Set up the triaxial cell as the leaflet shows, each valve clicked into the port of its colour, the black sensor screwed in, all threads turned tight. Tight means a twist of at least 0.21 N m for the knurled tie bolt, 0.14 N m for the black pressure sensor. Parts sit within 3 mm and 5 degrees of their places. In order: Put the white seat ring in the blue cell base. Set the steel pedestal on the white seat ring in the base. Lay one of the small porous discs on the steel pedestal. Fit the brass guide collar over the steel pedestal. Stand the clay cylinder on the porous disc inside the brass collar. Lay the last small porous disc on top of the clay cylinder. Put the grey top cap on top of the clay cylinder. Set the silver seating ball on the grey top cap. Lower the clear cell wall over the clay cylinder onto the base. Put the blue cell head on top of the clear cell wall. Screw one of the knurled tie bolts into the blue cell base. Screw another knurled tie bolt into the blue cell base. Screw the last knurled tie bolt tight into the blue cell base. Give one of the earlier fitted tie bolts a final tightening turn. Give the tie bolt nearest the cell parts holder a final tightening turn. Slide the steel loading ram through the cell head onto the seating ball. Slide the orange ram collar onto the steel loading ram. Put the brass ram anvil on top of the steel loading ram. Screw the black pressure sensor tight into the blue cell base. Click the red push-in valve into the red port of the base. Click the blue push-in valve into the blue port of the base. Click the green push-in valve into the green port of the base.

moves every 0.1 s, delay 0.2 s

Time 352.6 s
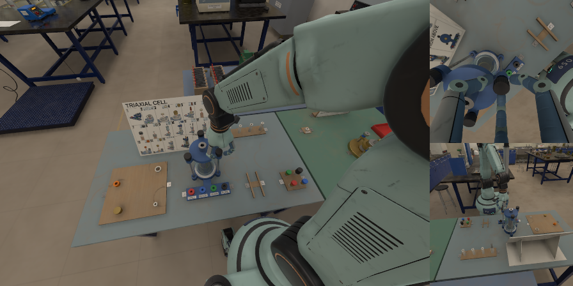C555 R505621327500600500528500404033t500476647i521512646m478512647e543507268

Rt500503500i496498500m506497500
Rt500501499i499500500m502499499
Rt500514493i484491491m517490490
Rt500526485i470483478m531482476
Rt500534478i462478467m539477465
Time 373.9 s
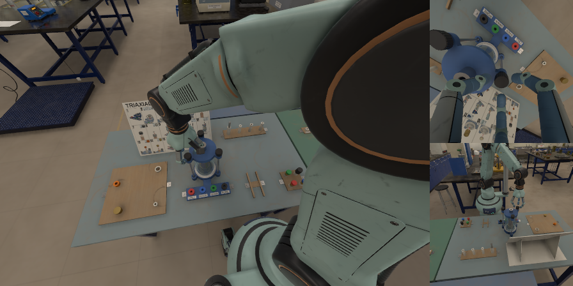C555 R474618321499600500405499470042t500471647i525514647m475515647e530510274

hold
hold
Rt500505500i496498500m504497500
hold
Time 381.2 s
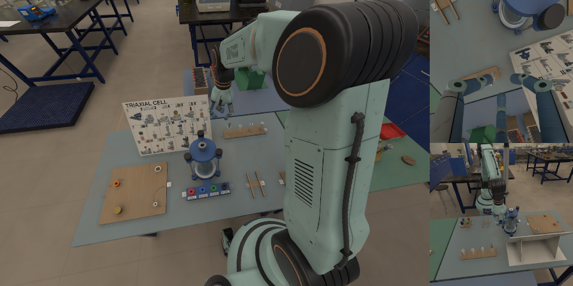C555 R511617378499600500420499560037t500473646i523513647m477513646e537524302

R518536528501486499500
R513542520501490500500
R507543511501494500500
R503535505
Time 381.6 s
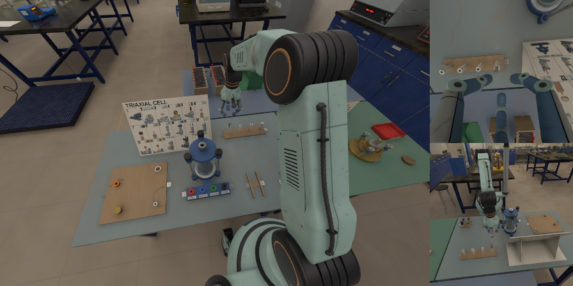C555 R520631392499600501408499539037t500473646i523513647m477513646e538535315

R501524501
R500513500
R500505499500500500500
hold
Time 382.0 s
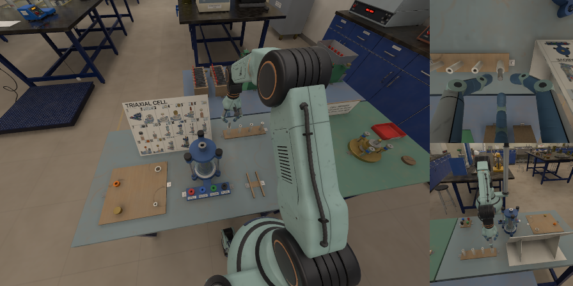C555 R522644394499600501407499536037t500473646i523513647m477513646e538540319

hold
R500507502t500502500i498499500m501499500
R501514503t500504499i495497498m504497499
R501516502t500514494i482490491m518490491
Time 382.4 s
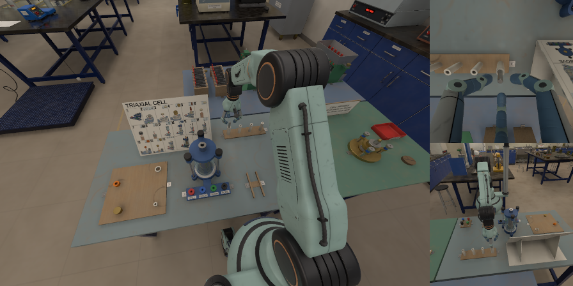C555 R521645394499600501407499536037t500473646i523513647m477513646e538541320

R501514501t500504499i494497498m506497498
R500508500t500513494i483491491m516491491
R500502500t500499501i501500502m499500502
Rt500493503i510506505m490505505
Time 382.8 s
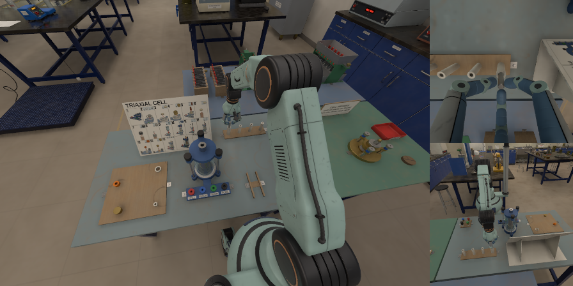C555 R522652395499600501407499536014t500483643i512507642m488507642e538544322

Rt500490505i513508506m487507506
Rt500498503i503502504m497502504
Rt500503501i498499501m502499501
Rt500506500i495497500m505497500
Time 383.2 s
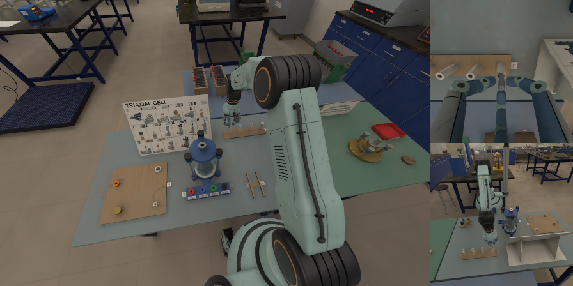C555 R522652395499600501407499536029t500477646i519511646m481511646e538544322

Rt500506500i494497500m505497500
Rt500506500i495497500m505497500
Rt500506500i495497500m505497500
Rt500506499i494497499m505497499
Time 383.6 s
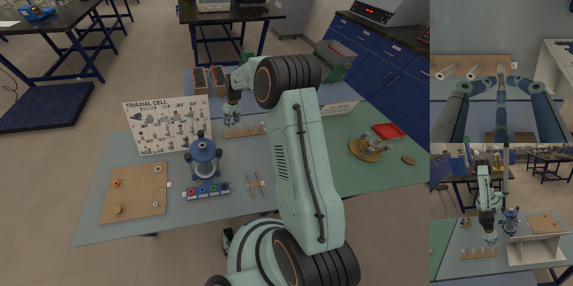C555 R522652395499600501407499536017t500484647i514508647m486508647e538544322

Rt500506499i494497499m505497499
Rt500503499i496497498m504498498
Rt500506496i491494494m509495494
Rt500510494i486491491m514492491
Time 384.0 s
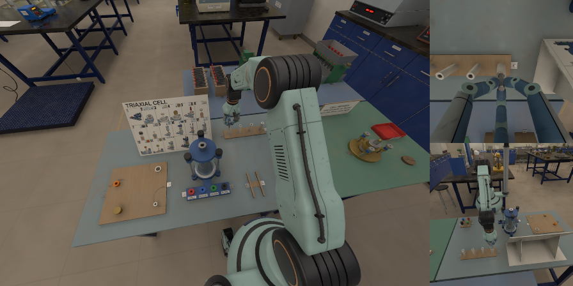C555 R522651395499600501407499536009t500489647i510507648m489506648e538543322

Rt500511494i486491491m514492491
Ri486492491
hold
hold
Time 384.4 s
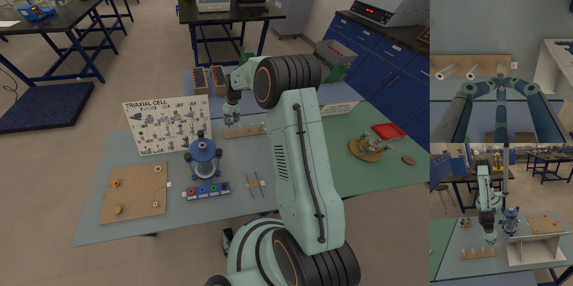C555 R522652395499600501407499536007t500489646i510506647m490506646e538544322

R500491500
R500480500
R500466500
R500456499
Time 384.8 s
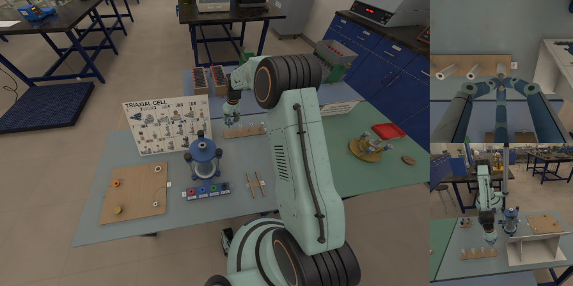C555 R522649395499600501407499536007t500489646i510506647m490506646e538542320

R498450496
R495450491
R490452483
R485458474
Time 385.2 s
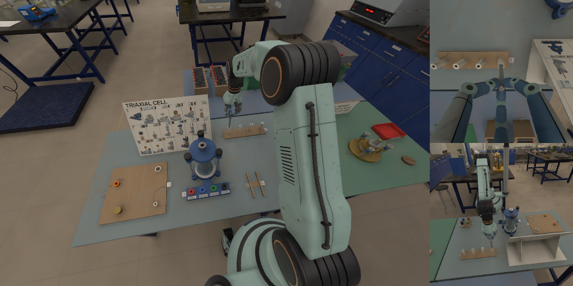C555 R521630393499600501407499536007t500489646i510506647m490506646e539533313

R481465466
R479469462
R478473459
R478475459
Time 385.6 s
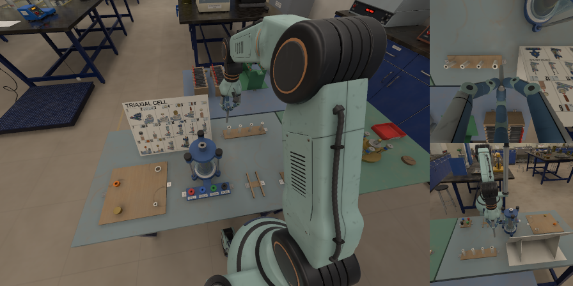C555 R514612381499600502407499536007t500489646i510506647m490506646e538521299

R478476459
R477476458499499500500
R477476458
R477476458
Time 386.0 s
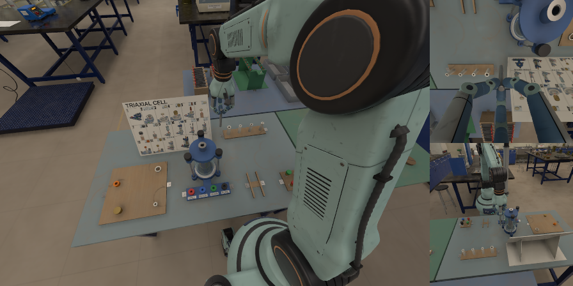C555 R505601363499600502407499536007t500489646i510506647m490506646e538513284

R476476459
R477477459
R480481464
R483486470
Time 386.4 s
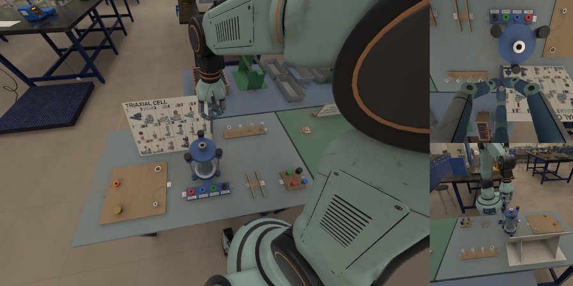C555 R495591345499600501406499535007t500489646i510506647m490506646e541508271

R489495481
R495504491
R498507497499500500500
R499507499
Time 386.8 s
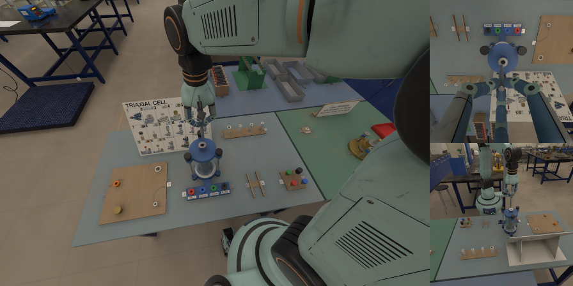C555 R489587333499600501406499535007t500489646i510506647m490506646e542506266

hold
hold
hold
R500501501
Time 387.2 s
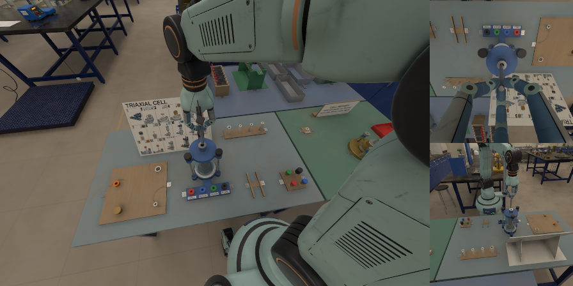C555 R488589333499600500406499535007t500489646i510506647m490506646e542506267

R499503501
R499504500
R499503500
R499503500
R500505500
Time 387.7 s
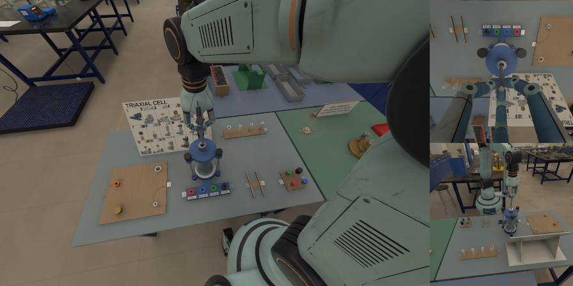C555 R488590333499600500406499535007t500489646i510506647m490506646e541507267

R500505500
R500505500
R500505500
R500506500
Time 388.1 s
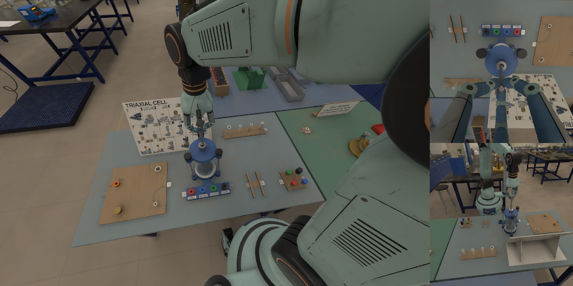C555 R488592333499600500406499535007t500489646i510506647m490506646e541507268

R500505500
R500505500
R500505500
R500505500
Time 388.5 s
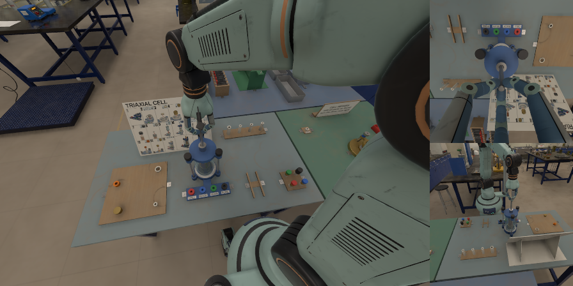C555 R488595333499600500406499535007t500489646i510506647m490506646e541507268

R500505500
R500505499
R500505499m513493492
R500505500
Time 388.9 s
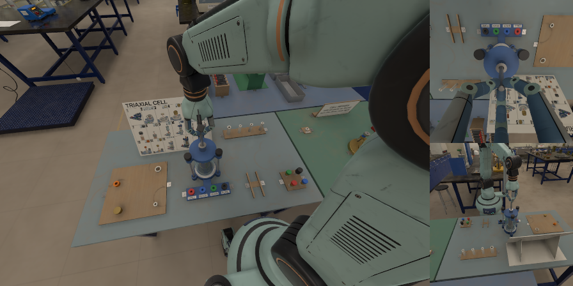C555 R488597333499600500406499535007t500489646i510506647m490506646e540507269

R500505500
R500505500
R500505500
R500505500
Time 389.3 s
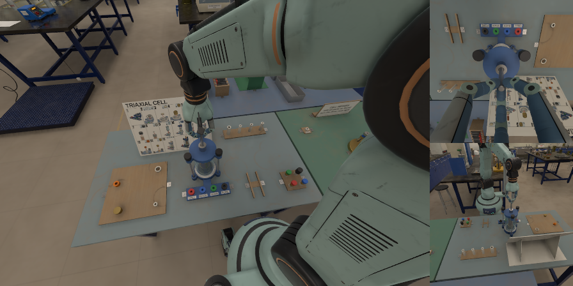C555 R488600333499600500406499535007t500489646i510506647m490506646e540507269

R500505500
R500505500
R500505500
R500505500
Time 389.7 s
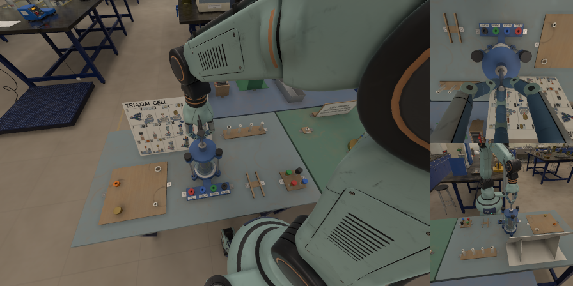C555 R488602333499600500406499535007t500489646i510506647m490506646e539508270

R500506500
R500505500
R501505500
R501505500
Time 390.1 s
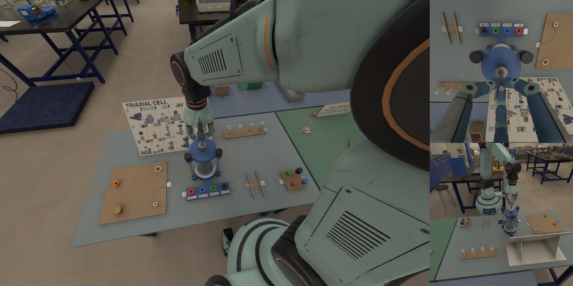C555 R488605333499600500406499535007t500489646i510506647m490506646e539508271

R500505500
R500505500
R500505500
R500505500
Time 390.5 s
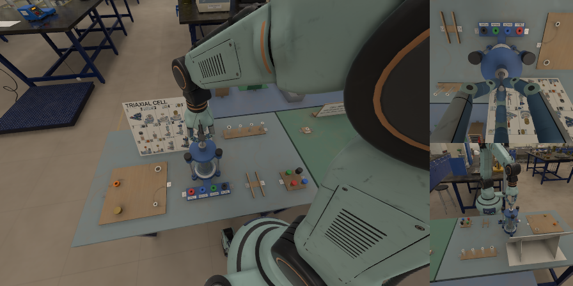C555 R488607333499600500406499535007t500489646i510506647m490506646e538508272

R500504500
hold
hold
Rt500506497i493496496m506496497
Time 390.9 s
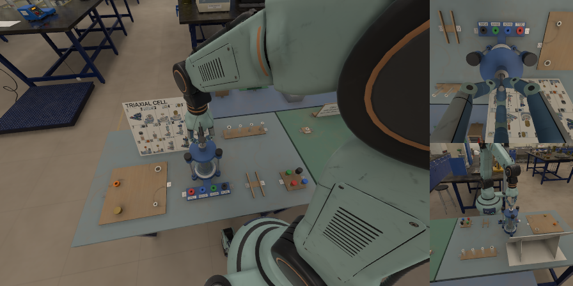C555 R488609333499600500406499535007t500489646i510506647m490506646e538508272

Rt500501500i499500500m501500500
Rt500498500i502501500m498501500
Rt500496500i503502500m497502500
Rt500494499i505503499m496503499
Rt500495500m496503500
Ri503501500m498501500
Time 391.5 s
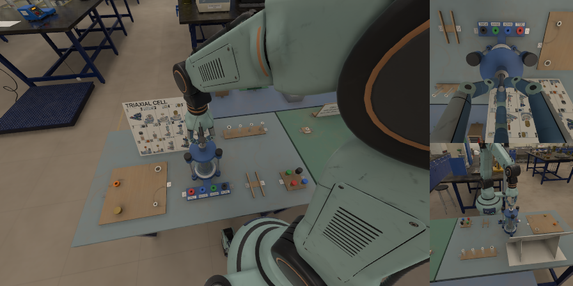C555 R488609333499600500406499535015t500485646i513508647m487508646e538508272

hold
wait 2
R500496500
R500488500
R500483500
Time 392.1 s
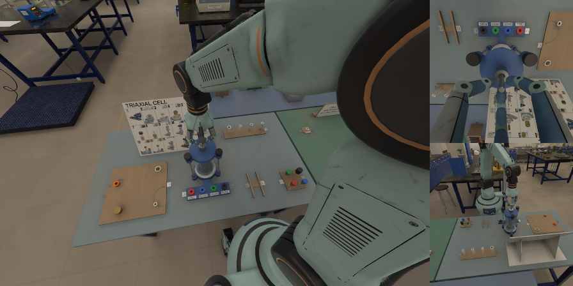C555 R488609333499600500406499535020t500482646i516509646m485509646e538508272

R500482500
R500487500
R499494500
hold
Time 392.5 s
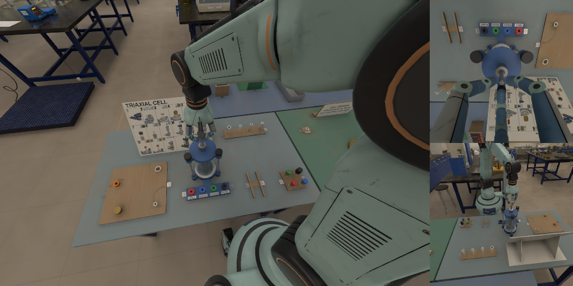C555 R488602333499600500406499535020t500482646i516509646m485509646e539507270

R500500500
hold
B499501500
B498506500
B496513500
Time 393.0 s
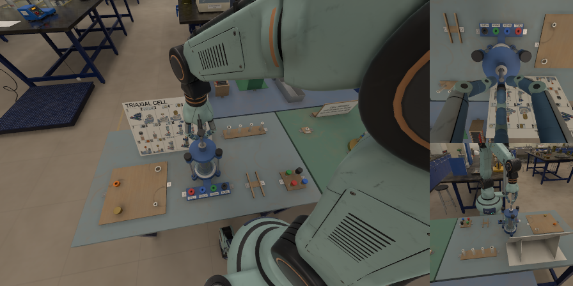C555 R488601333499600500406499535020t500482646i516509646m485509646e539507270

B493520500
B491525500
B490529500
B489532500
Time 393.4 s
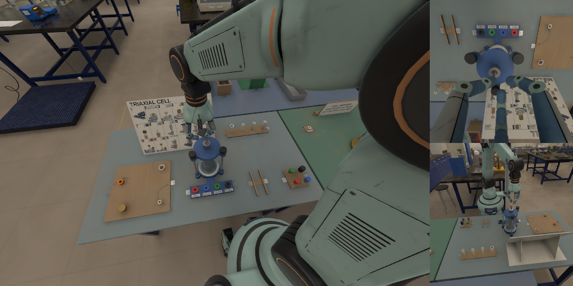C555 R488601333499600500406499535020t500482646i516509646m485509646e539507270

B488533500
B488534500
B488533500
B489530500
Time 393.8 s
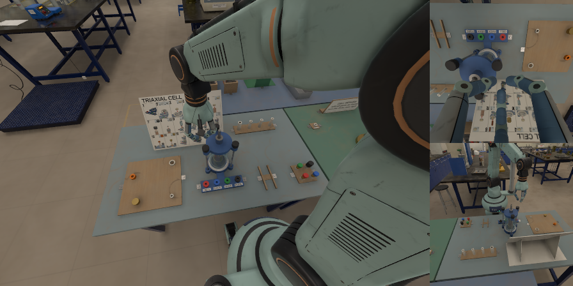C555 R488601333499600500406499535020t500482646i516509646m485509646e539507270

B491526500
B493522500
B495516500
B497509500
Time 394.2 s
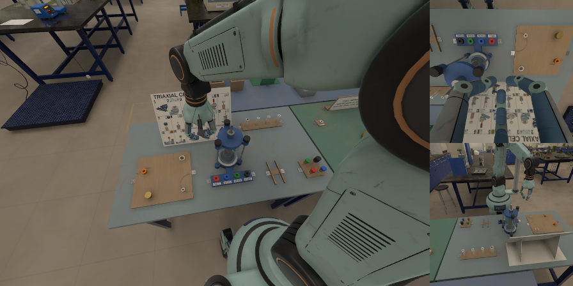C555 R488601333499600500406499535020t500482646i516509646m485509646e540507270

hold
hold
hold
hold
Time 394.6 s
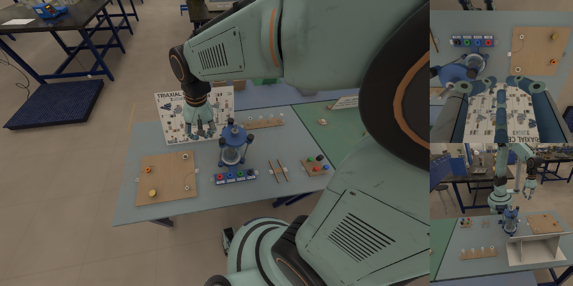C555 R488601333499600500406499535020t500482646i516509646m485509646e539507270

hold
hold
hold
R494502500t500491500i507505500m492505500
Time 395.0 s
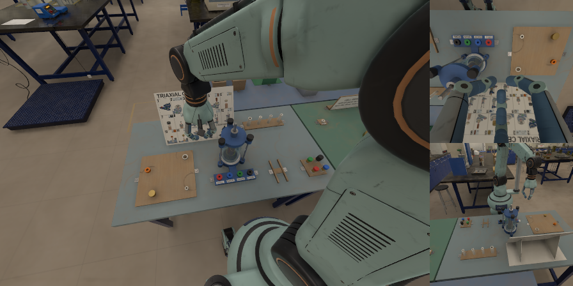C555 R488601333499600500406499535020t500482646i516509646m485509646e540507270

R485506500t500489500i509506500m490506500
R474516499i508505500
R466526499
R461533499
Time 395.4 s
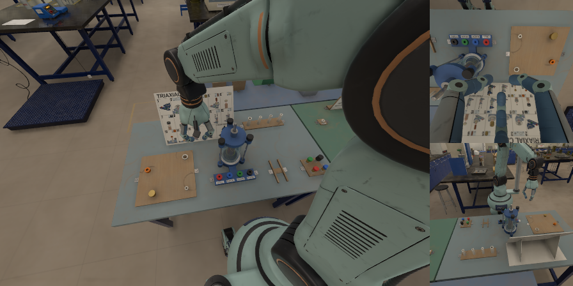C555 R481604333499600500406499535039t500472647i523514646m476514646e536509273

R459535499
R459536499
R459537499
R458538499
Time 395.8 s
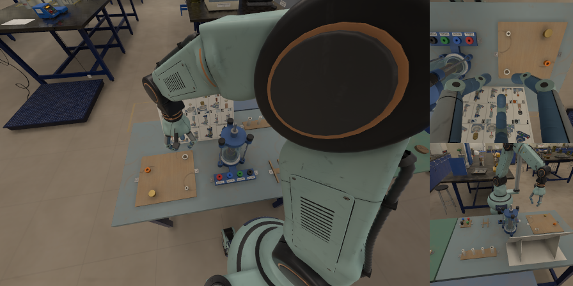C555 R464619332500600500406500535042t500471647i525515647m475515646e522516282

R459537499
R459537500
R459537500
R459537499
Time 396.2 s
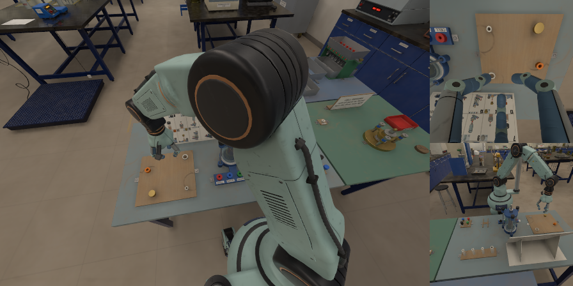C555 R446636332500600500406500535042t500471647i525515647m475515646e506528289

R459537499
R460537499
R460537499
R460537499
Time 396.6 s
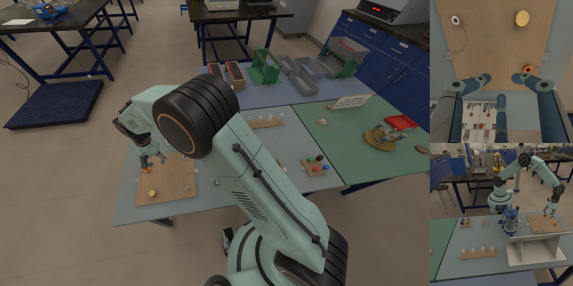C555 R428652331500600500406500535042t500471647i525515647m475515646e491544293

R464534500
R474527500
R485518500
R493509500
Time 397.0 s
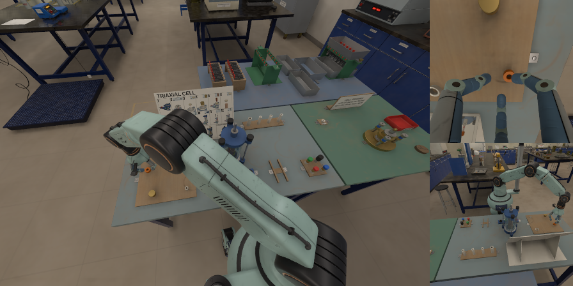C555 R413666331500600500406500535042t500471647i525515647m475515646e480562294

hold
hold
hold
hold
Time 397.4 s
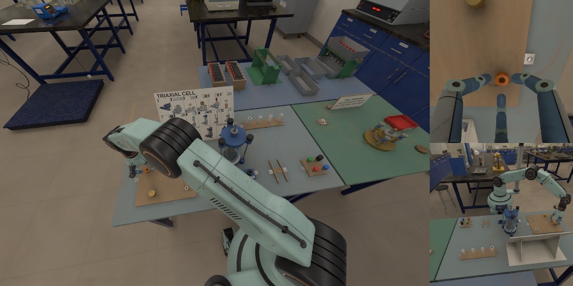C555 R411669331499600500406499535042t500471647i525515647m475515646e479564294

R499506501
R499512501
R499515501
R499512501
R500507500
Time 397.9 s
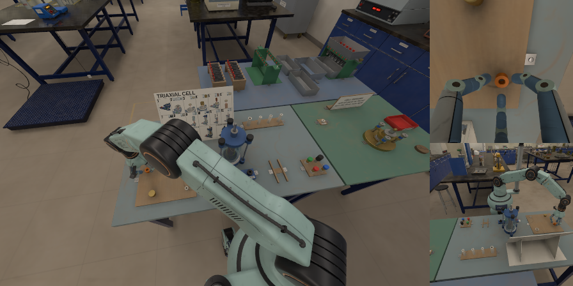C555 R411672331499600500406499535042t500471647i525515647m475515646e478567295

hold
hold
Rt500505500i496497500m504498500
hold
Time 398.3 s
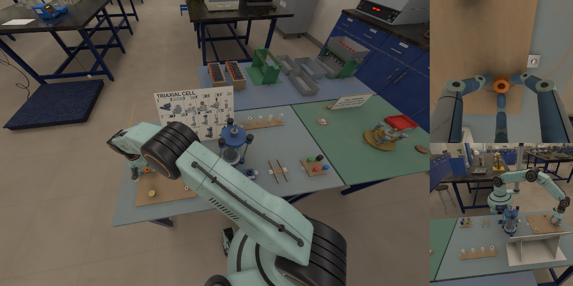C555 R411675331499600500406499535042t500471646i525515646m475515646e477568295

Rt500505500
Rt500505500i496497500m504498500
Rt500505500i496498500m503498500
Rt500505500i496498500m503498500
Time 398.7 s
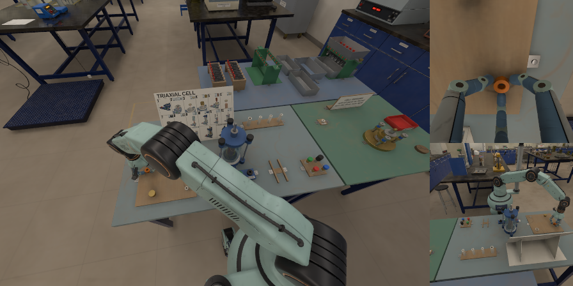C555 R411675331499600500406499535032t500477647i521512646m479513646e477568295

Rt500505500i496498500m504498500
Rt500505500i496497500m504498500
Rt500501500i500499500m500499500
Rt500503498i495497497m504497498
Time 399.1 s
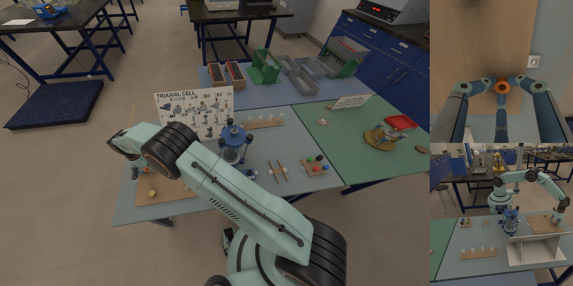C555 R411674331499600500406499535024t500482647i518511647m482511647e477568295

Rt500507496i491495495m508495495
Rt500509496i489493495m511494495
hold
Ri490494495
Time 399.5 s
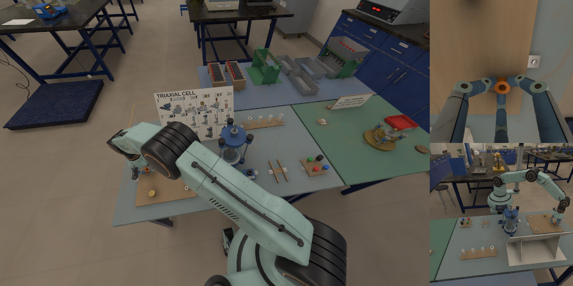C555 R411675331499600500406499535022t500483646i517510646m483510646e477568295

hold
hold
R502494501
R506486502
R517477503
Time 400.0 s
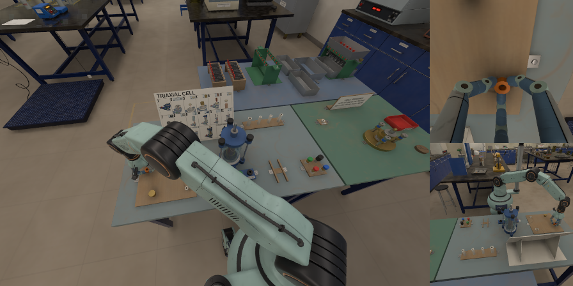C555 R411674331499600500406499535022t500483646i517510646m483510646e478568295

R528472505
R537470506
R542469507
R543469508
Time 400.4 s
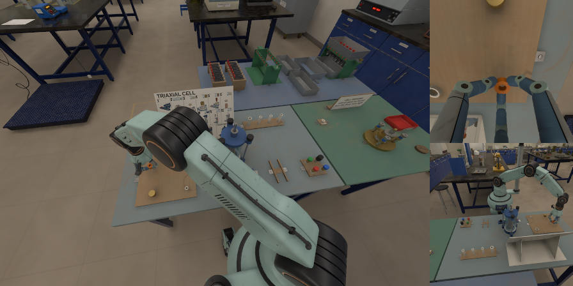C555 R422663333499600500406499535022t500483646i517510646m483510646e486553295

R543470508
R543470508
R543470508
R544470508
